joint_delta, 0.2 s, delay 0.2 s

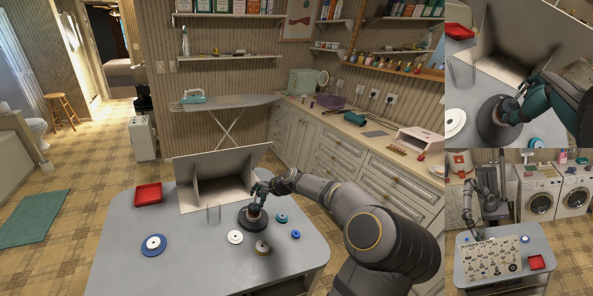R joints 66 34 50 99 11 30 -28, 540 -106 971, 0 34 -94, 100 -1 0, 40, tips 12 3 104, 13 76 105, 5 36 62. Torso joints 542. Base. Camera 28 139 1538, 84 -19 -51, -22 -98 0

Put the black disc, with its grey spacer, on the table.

R493542490517483452485499t500500500i500500500m500500500 B500500500
